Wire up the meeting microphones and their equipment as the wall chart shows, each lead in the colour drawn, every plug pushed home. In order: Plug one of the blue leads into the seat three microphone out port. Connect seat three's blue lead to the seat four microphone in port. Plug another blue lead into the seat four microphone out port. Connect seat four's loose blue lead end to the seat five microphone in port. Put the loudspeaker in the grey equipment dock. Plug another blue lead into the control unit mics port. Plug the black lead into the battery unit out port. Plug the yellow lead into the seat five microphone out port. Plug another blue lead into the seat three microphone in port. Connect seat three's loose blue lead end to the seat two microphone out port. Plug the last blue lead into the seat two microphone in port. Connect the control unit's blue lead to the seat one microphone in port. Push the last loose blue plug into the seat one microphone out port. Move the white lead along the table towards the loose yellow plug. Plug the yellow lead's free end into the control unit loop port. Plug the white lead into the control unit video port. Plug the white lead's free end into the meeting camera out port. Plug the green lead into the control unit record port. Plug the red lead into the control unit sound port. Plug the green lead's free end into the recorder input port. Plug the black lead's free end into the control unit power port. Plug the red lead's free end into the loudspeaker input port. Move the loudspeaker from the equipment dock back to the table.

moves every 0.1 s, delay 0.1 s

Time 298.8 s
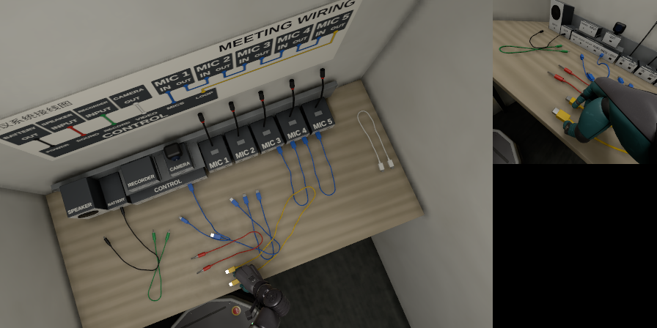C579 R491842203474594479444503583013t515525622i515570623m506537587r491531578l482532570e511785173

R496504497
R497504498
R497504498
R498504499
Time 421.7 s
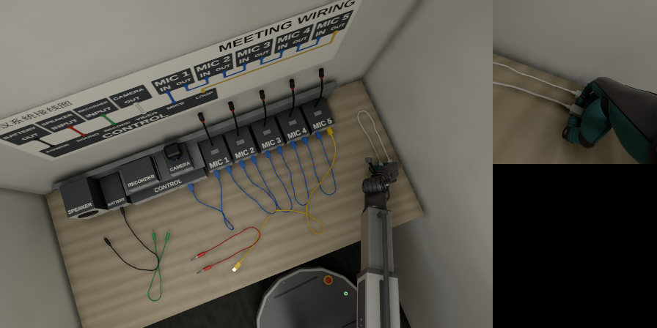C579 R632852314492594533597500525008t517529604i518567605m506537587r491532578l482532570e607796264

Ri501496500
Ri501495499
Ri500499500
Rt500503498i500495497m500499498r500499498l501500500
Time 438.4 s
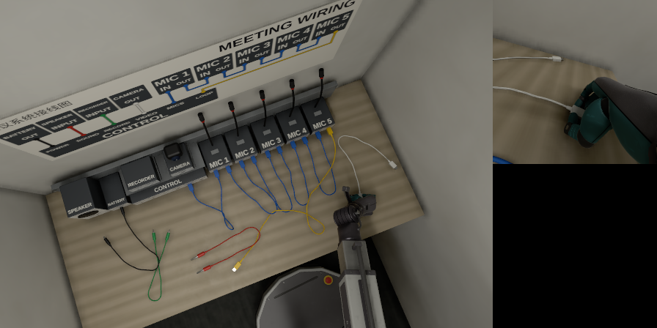C579 R611852283498594534600499507000t518534604i519560603m507532574r492528569l484529560e585795238

hold
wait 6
R500493501
R500482501
R500468501
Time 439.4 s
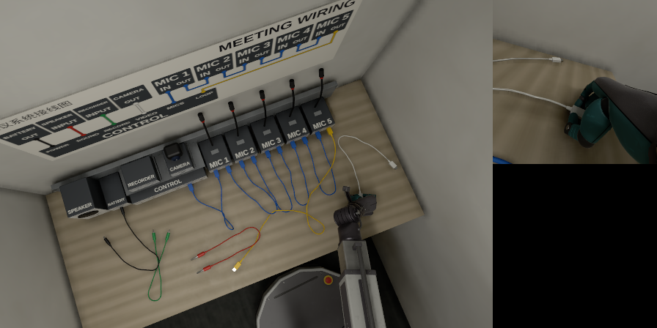C579 R611848283498594534600499507000t518534604i519560603m507532574r492528569l484529561e585792238

R499460500
R495454497500501500500
R487453494500502500500
R472468486500504500500
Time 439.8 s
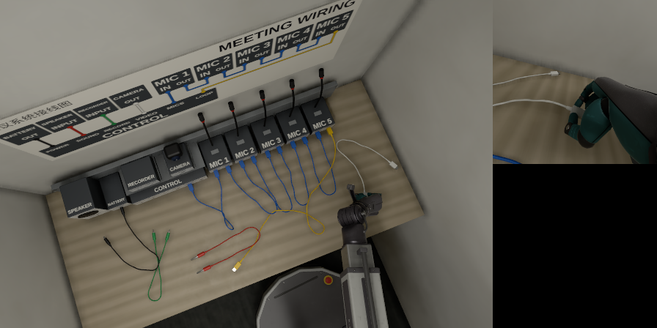C579 R609830282498594534600500506000t518534604i519560603m507532574r492528569l484529561e583777236

R458486478500505500500
R450496474500506500500
R449500473500506500500
R448501473500507500500
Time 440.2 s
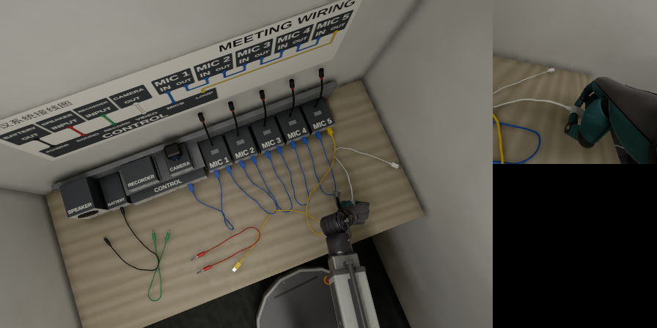C579 R591826271502594535600499498000t518534604i519560603m507532574r492528569l484529561e567773228

R448502474499507500500
R448502475499506500500
R448502474499506501500
R449501473499506501500
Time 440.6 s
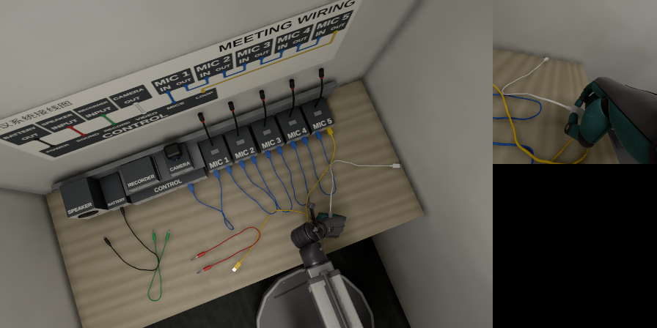C579 R572826261505594535599498490000t518534604i519560603m507532574r492528569l484529561e553773222

R450501471499506501500
R449501471499506501500
R450501472499506501500
R449501473499507501500
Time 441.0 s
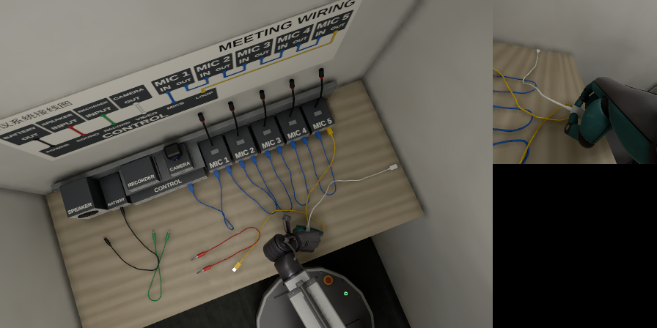C579 R549826247508594534598499480000t518534604i519560603m507532574r492528569l484529561e531773213

R450502473499507500500
R450506474499506500500
R454512476499506501500
R468527484
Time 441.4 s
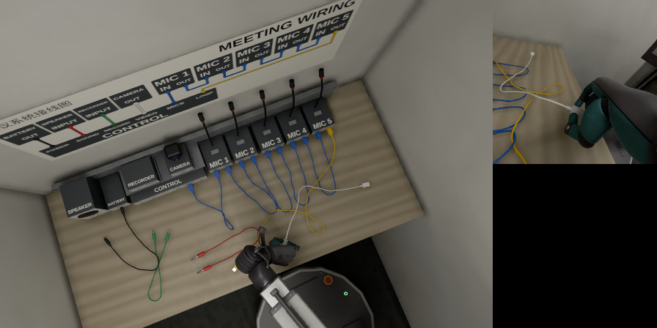C579 R531827237511594533596499472000t518534604i519560603m507532574r492528569l484529561e517774209

R484541492
R494544498
R498537500
R500528501
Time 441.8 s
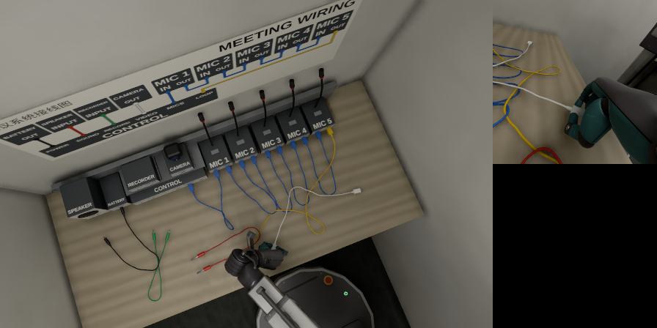C579 R525844234511594532595499470000t518534604i519560603m507532574r492528569l484529561e509789207

R501521501500500500500
R501511501
hold
hold
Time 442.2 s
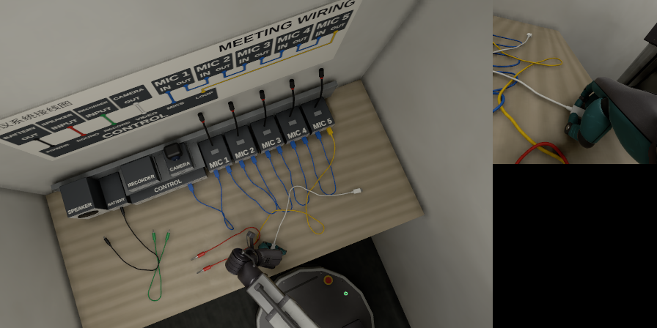C579 R525850233511594533595499470000t518534604i519560603m507532574r492528569l484529561e508794207

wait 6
R501502501
R501503501500501501500
R501504501
R501503501
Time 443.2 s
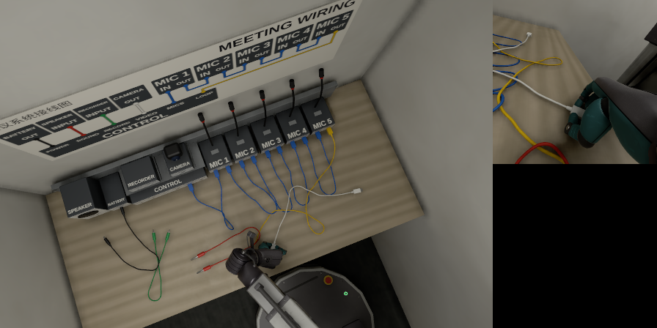C579 R525850234511594533595500469000t518534604i519560603m507532574r492528569l484529562e509794208

hold
hold
Rt501512493i502489494r500500498l500500502
Rt501504498i501496498r500500499l500500501
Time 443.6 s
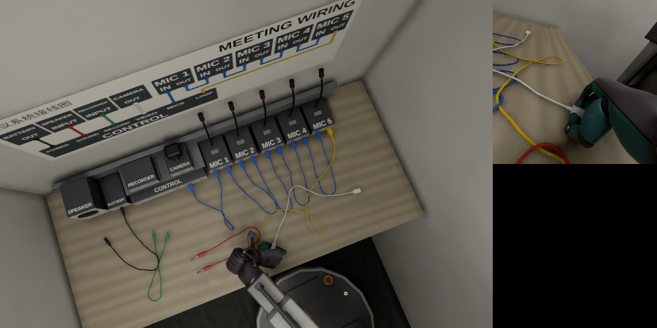C579 R525851234511594533595500469000t518534604i519560603m507532574r492528569l484529562e509794208

Rt500499500i500501500r499500500l501500500
Rr499500500l501500500
Rt500499500r500500499
Rt500499500i500500499r500500499
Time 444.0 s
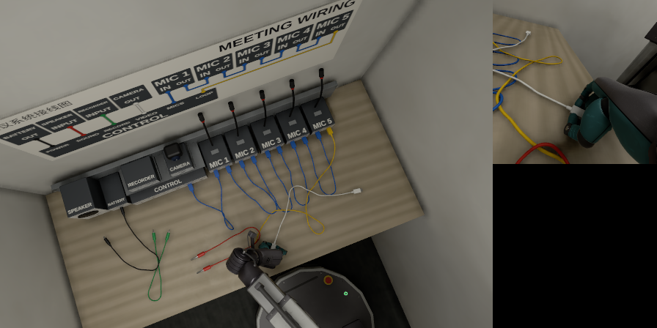C579 R525851234511594533595500469000t518533605i519562604m507532574r492528570l483529561e509794208

Rt500496501i500502500
Rt499494501i499505501m500501504r500501502l500501502
Rt499494500i499505501m500502508r500501503l500501504
Rt499498499i499503501m500503509l500501504
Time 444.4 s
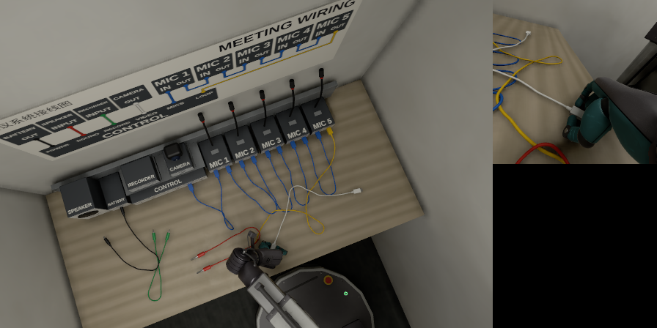C579 R525851234511594533595500469007t517527606i518566605m507532577r492529572l483529563e509794208

Rm499503508r499501503l499502506
Rt500501499m499501503r499501503
Rm499501503r499501503l500502504
Rm500501503r500501503
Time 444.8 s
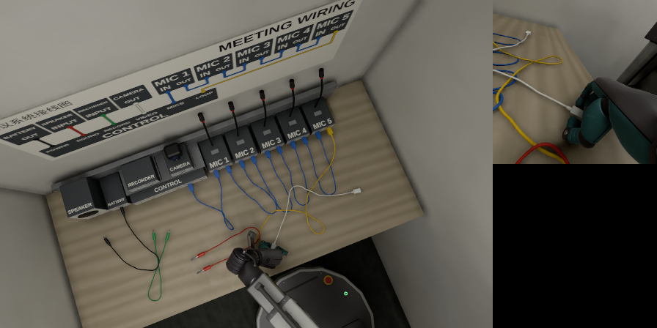C579 R525851234511594533595500469009t517527604i518568605m506535584r491530576l482531568e509794208

R500499500t500501500l500501502
R499494498m500501502l500501502
R499488496
R499483495
R498482495m500501500
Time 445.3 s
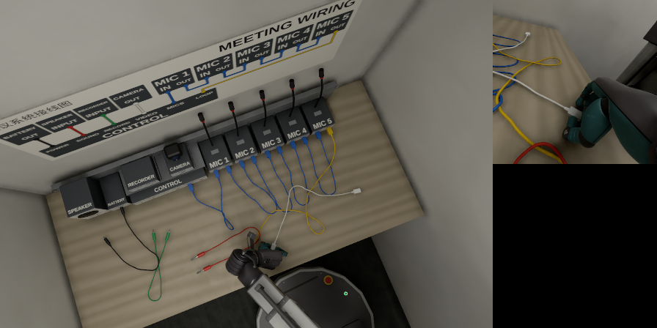C579 R525848232511594533595500469009t517528604i518568605m506536587r491531578l482532570e509790206

R499488497
hold
hold
hold
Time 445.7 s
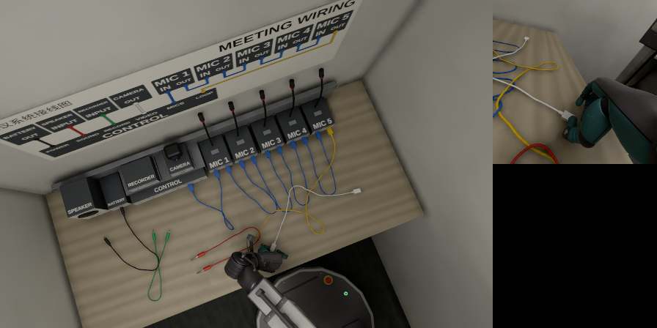C579 R524844231511594533595500469009t517528604i518568605m506536586r491531578l482532570e509788205

R500487501
R500472501
R501463501
R501461501
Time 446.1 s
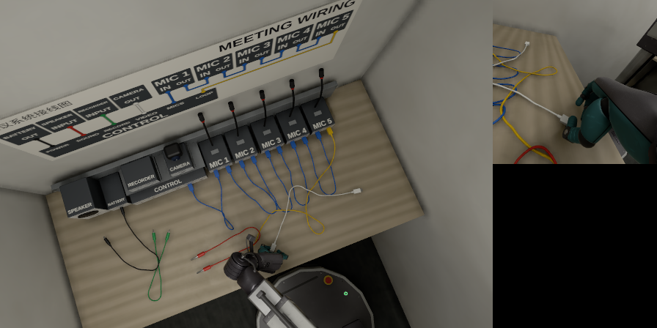C579 R524834231511594532595500469009t517528604i518568605m506536586r491531578l482532570e509780204

R501465501
R500472501
R500484501
hold
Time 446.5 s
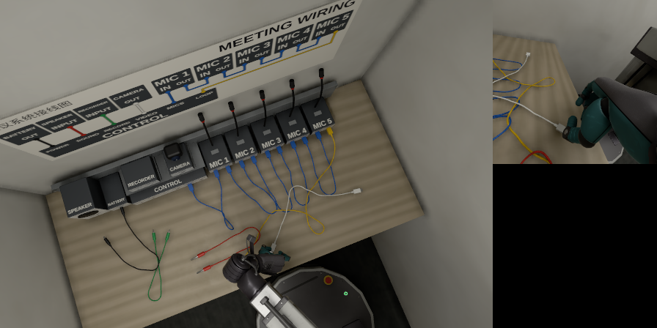C579 R524822231511594532595500469009t517528604i518568605m506536586r491531578l482532570e510770204

hold
R501500501
hold
B500504500
B501512500
R499500501 B502521500
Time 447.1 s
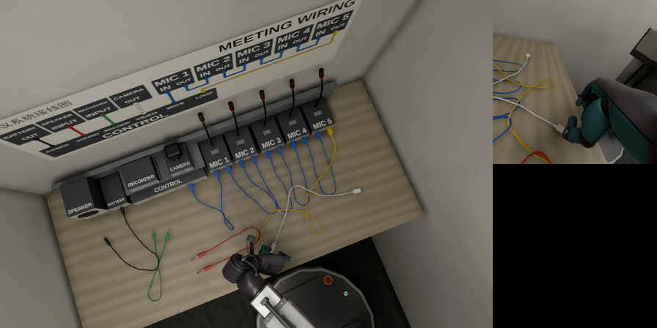C579 R524822231511594532595500469009t517528604i518568605m506536586r491531578l482532570e509770204

B504530500
B504537500
B505545500
B505552500
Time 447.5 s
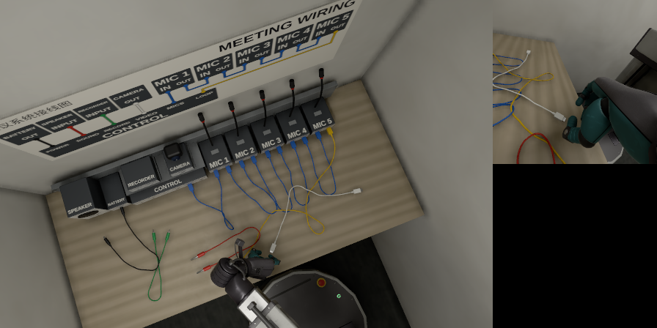C579 R511822226511594532595500469009t517528604i518568605m506536586r491531578l482532570e494770198

B506558500
B507561500
B508566499
B507569499
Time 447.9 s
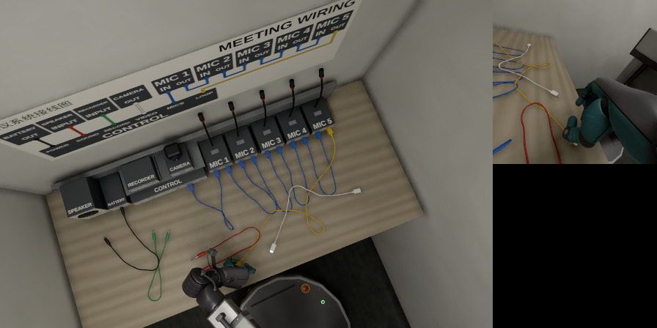C579 R488822218511594533595500469009t517528604i518568605m506536586r491531578l482532570e470770190

B507572500
B507571500
B508570500
B508570500
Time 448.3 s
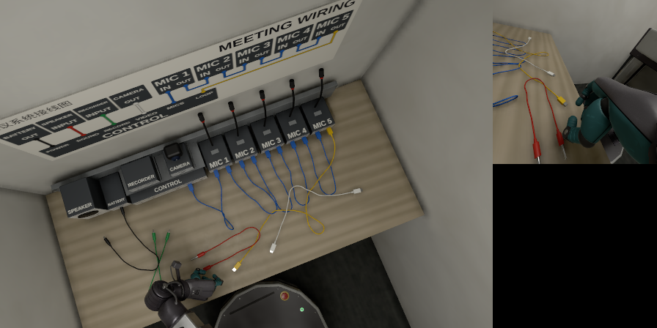C579 R460822208511594533595500469009t517528604i518568605m506536586r491531578l482532570e441770180

B507567500
B507563499
B506558499
B506552500
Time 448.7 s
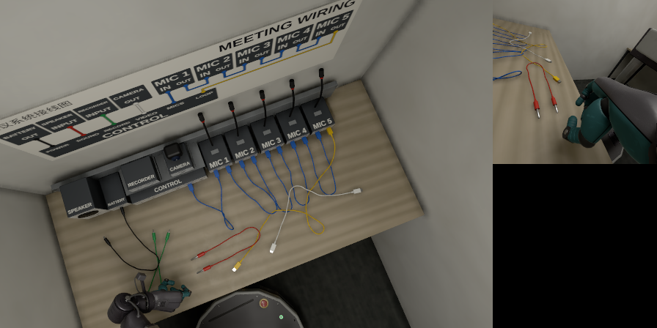C579 R434822200511594533595500469009t517528604i518568605m506536586r491531578l482532570e417770172

B505546500
B504538500
B503531500
B502522500
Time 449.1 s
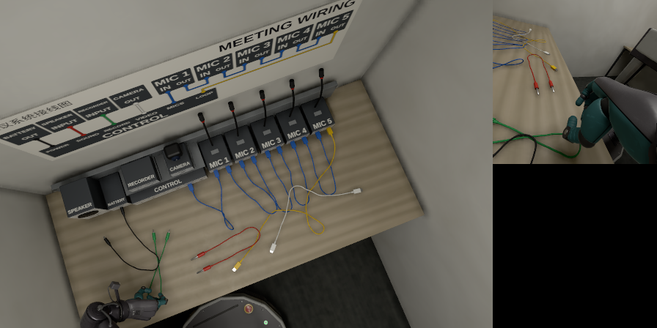C579 R417822194511594533595500469009t517528604i518568605m506536586r491531578l482532570e401770167

B502514500
hold
hold
hold
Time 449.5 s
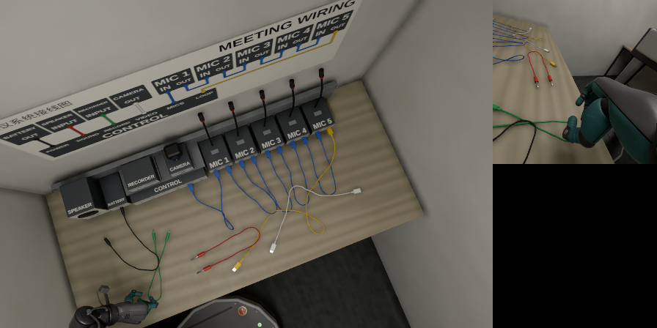C579 R412822192511594533595500469009t517528604i518568605m506536586r491531578l482532570e397770166

hold
hold
hold
hold
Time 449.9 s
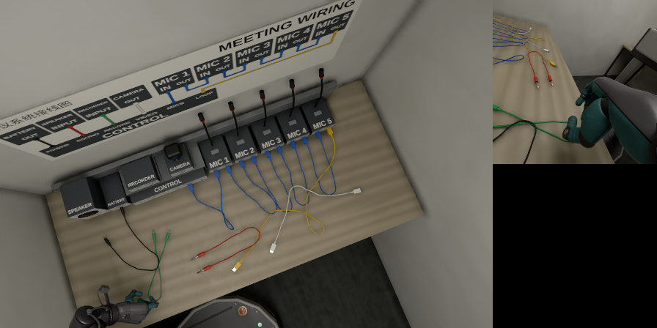C579 R412822192511594533595500469009t517528604i518568605m506536586r491531578l482532570e397770165

Ri500500501
Rt501496505i499506507
Rt503485513i498518513
Rt501473517i498529513
Rt498468512i499526507
Rt497476505i500519500
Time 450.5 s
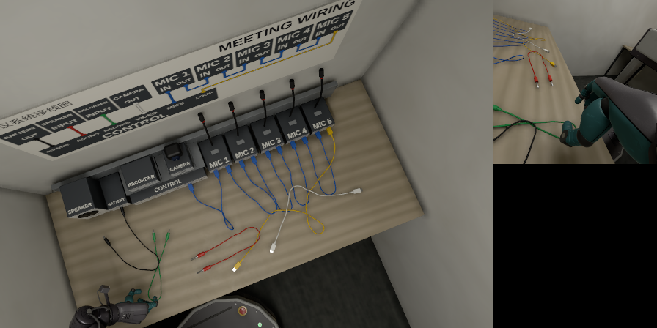C579 R412822192511594533595500469039t519510620i515590620m506537587r491531578l482532570e397770165

Rt497486501
Rt499494500
Rt499498500
R504500502t499503500i500498501
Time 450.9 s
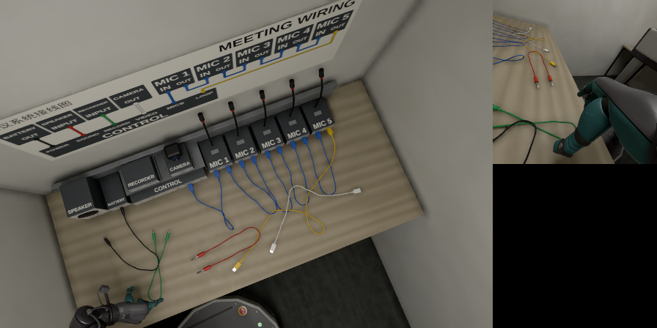C579 R412822192511594533595500469064t516491622i515603618m506537587r491531578l482532570e397770165

R515500506500499500500t499507500i500495502
R523500510500496500500t500510500i500492503
R522500513500489500500t500511500i500491503
R515500517500484500500t500511500i500490502
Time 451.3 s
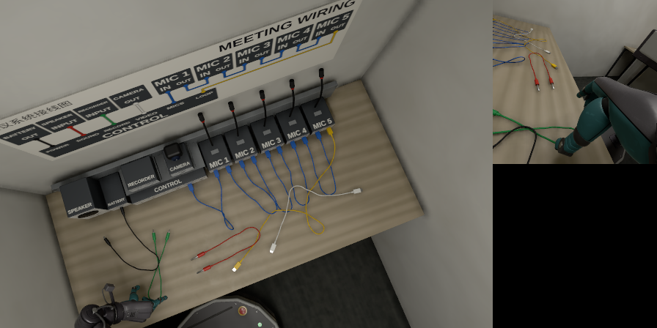C579 R417822194510594533596500471056t515497622i515599620m506537587r491531578l482532570e402770166

R508500524500481500500t500511500i500490502
R503500530500480500500t500510500i500489502
R502500532500480500500t500507500i500492501
R503500533501480500500t500506500i500491500
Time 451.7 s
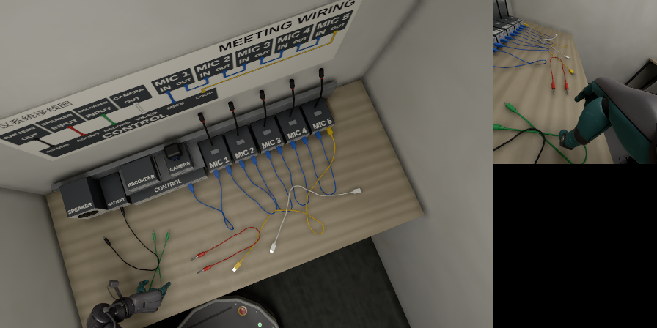C579 R421822205500594534600500499035t515511622i516585623m506537587r491531578l482532570e410770168

R505500534501481500500i500491500
R507500534501481500500t500505500i500490500
R509500535500480501500t499505500i499496500
R512500535500480501500t499507500i499495500
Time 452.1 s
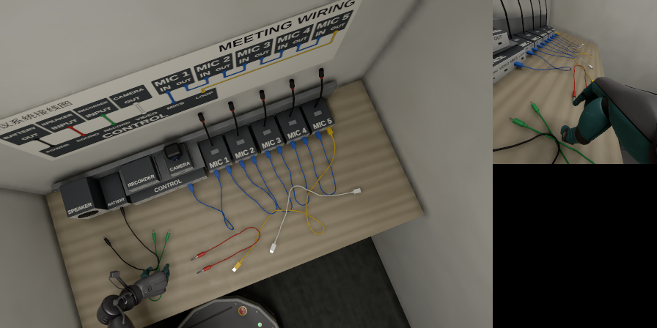C579 R422822217492594533597500523025t515516622i516575623m506537587r491531578l482532570e415770172

R516500535501480500500t500507500
R520500534501480500500t501501499i501491499r500500499
R524500533501480500500t500499500i500499500
R528500531501481500500t500502500
